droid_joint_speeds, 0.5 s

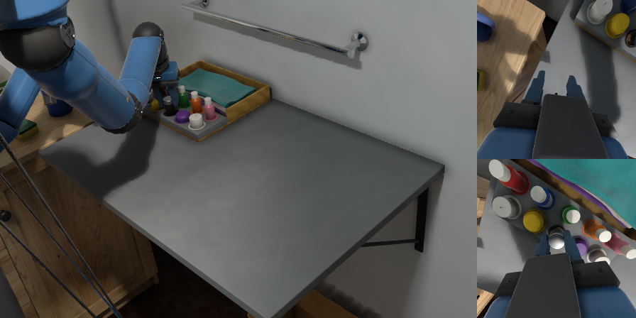R joints -36 35 67 0 -88 0, 576 140 67, 20 14 -97, 58 -81 0, 31. L joints 13 -12 132 0 -99 0, 410 290 92, 36 8 -93, 22 -98 0, 46. Torso joints 687. Base. Camera -323 -1035 846, 57 59 -57, 65 -75 -12

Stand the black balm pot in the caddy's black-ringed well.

[0.00, 0.00, -0.02, 0.00, 0.02, 0.00, 0.74, 0.00, 0.00, 0.00, 0.00, 0.00, 0.00, 0.52, 0.000, 0.000, 0.000, 0.000]
